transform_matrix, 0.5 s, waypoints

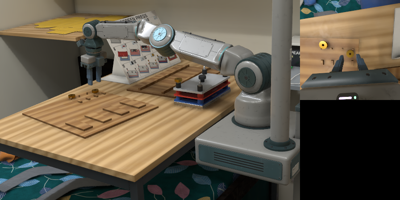R 814 -33 905, 13 -2 -99, -3 -100 1, 39. Base. Camera -539 1342 1461, 58 -75 -33, -80 -59 -7
matrix: 0.990 -0.033 0.134 0.814 -0.031 -0.999 -0.016 -0.033 0.135 0.011 -0.991 0.905; gripper: 0.039
base: 0.000 0.000 0.000

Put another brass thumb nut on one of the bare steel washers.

matrix: 0.990 -0.034 0.134 0.818 -0.033 -0.999 -0.015 -0.033 0.134 0.011 -0.991 0.866
